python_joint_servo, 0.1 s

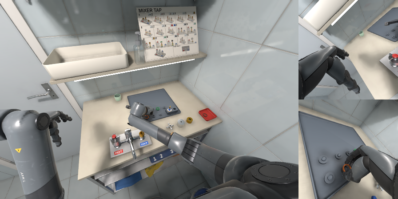R joints 31 12 -41 70 -9 -87 93, 634 -139 31, 3 0 -100, 65 -76 2, 25, tips 17 23 124, 25 65 125, 6 65 125, -13 40 60. L joints 11 8 2 138 7 -112 7, 468 266 272, 0 0 -100, -100 0 0, 96, tips 17 13 122, 29 -106 123, 6 -107 125, -18 -107 121. Torso joints 760. Base. Camera 130 -22 681, 71 -19 -68, -26 -96 0
right.servo_j([0.547, 0.205, -0.710, 1.229, -0.158, -1.516, 1.631])
right.gripper.move(0.025)
right.move_thumb(0.017, 0.023, 0.124)
right.move_index(0.025, 0.065, 0.125)
right.move_middle(0.006, 0.065, 0.125)
right.move_ring(-0.013, 0.040, 0.060)
left.servo_j([0.188, 0.136, 0.029, 2.415, 0.116, -1.950, 0.126])
left.gripper.move(0.096)
left.move_thumb(0.017, 0.013, 0.122)
left.move_index(0.029, -0.106, 0.123)
left.move_middle(0.006, -0.107, 0.125)
left.move_ring(-0.018, -0.107, 0.121)
torso.move(0.760)
base.move(0.000, 0.000, 0.000)

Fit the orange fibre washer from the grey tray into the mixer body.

right.servo_j([0.520, 0.230, -0.702, 1.342, -0.158, -1.557, 1.570])
right.gripper.move(0.010)
right.move_thumb(0.018, 0.036, 0.121)
right.move_index(0.024, 0.058, 0.123)
right.move_middle(0.006, 0.059, 0.123)
right.move_ring(-0.013, 0.041, 0.058)
left.servo_j([0.188, 0.136, 0.028, 2.416, 0.115, -1.950, 0.127])
